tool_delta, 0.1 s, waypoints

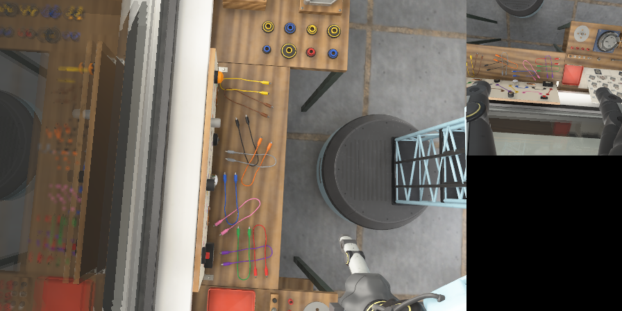R 229 790 -196, 0 100 0, -3 0 -100, 152, tips 0 -93 176, 30 125 157, 0 90 178, -30 125 157. Base. Camera 1467, 1 100 9, 100 -1 0

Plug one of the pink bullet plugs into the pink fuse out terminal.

R490499521498499512500t500505500i500501500m500495500r500501500 B500500500
